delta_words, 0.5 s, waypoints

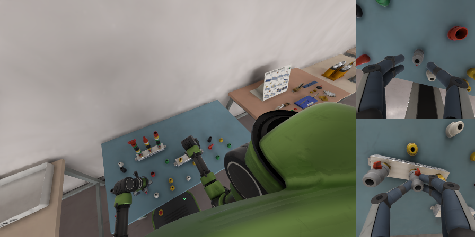R 94 886 350, -10 99 -8, -70 -13 -71, 11, tips 0 -13 142, 12 15 145, -12 16 146. L -230 904 113, -11 99 -7, 85 13 51, 46, tips 0 32 145, 12 -31 147, -12 -31 147. Base. Camera 1788, 0 79 61, 100 0 0

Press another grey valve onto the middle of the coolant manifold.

R up 3 tipaway 0 close 11t500533478i500469483m500468483 L away 1 tipaway 0 open 1t500500500i500500500m500500500 B500500500
